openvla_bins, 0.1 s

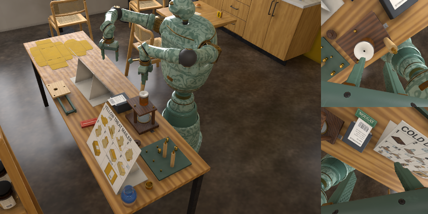R -328 -317 1804, -4 76 65, -98 -15 11, 79. L -96 -162 1687, -4 76 65, 29 -61 73, 38. Base. Camera 1292, 4 -76 -65

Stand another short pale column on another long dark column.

128 128 128 128 128 128 184 134 142 117 128 128 127 95 128 128 128
